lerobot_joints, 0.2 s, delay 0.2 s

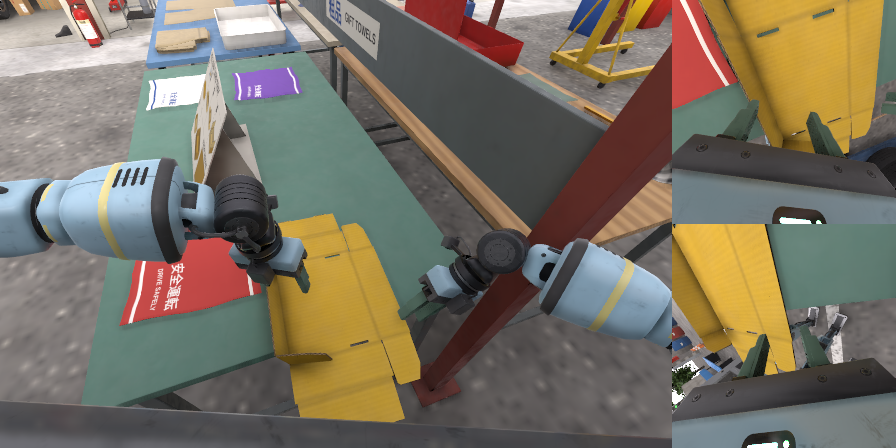R joints 68 45 -74 97 96 -63 22, 415 -136 833, -17 57 -80, 24 -77 -60, 44. L joints 98 37 -99 110 -103 70 -118, 435 112 898, 5 -16 -99, -22 -96 14, 68. Torso joints 476. Base. Camera 143 4 1395, 66 3 -75, 5 -100 0
{"right_j1.pos": 68.1, "right_j2.pos": 45.4, "right_j3.pos": -74.3, "right_j4.pos": 97.1, "right_j5.pos": 95.9, "right_j6.pos": -63.1, "right_j7.pos": 22.0, "right_grip.pos": 40, "left_j1.pos": 97.6, "left_j2.pos": 36.8, "left_j3.pos": -98.6, "left_j4.pos": 109.8, "left_j5.pos": -102.6, "left_j6.pos": 69.7, "left_j7.pos": -117.6, "left_grip.pos": 62, "t1.pos": 476.5, "forward.pos": 0.0, "left.pos": 0.0, "turn_left.pos": 0.0}

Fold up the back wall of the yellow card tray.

{"right_j1.pos": 67.6, "right_j2.pos": 45.1, "right_j3.pos": -74.4, "right_j4.pos": 96.4, "right_j5.pos": 95.7, "right_j6.pos": -62.7, "right_j7.pos": 21.4, "right_grip.pos": 40, "left_j1.pos": 97.9, "left_j2.pos": 34.0, "left_j3.pos": -99.0, "left_j4.pos": 107.9, "left_j5.pos": -103.6, "left_j6.pos": 68.7, "left_j7.pos": -128.0, "left_grip.pos": 64, "t1.pos": 476.5, "forward.pos": 0.1, "left.pos": 0.1, "turn_left.pos": 0.0}
